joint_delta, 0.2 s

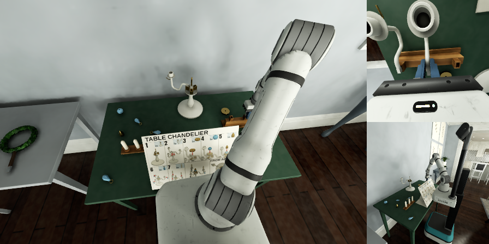R joints 39 42 105 -1 32 -36, 470 -338 874, 1 -1 -100, 6 100 -1, 11. Torso joints 545. Base. Head -10 54. Camera -4 137 1568, 58 -11 -81, -18 -98 0

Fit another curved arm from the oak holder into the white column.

R495463497501540459489 B500500500
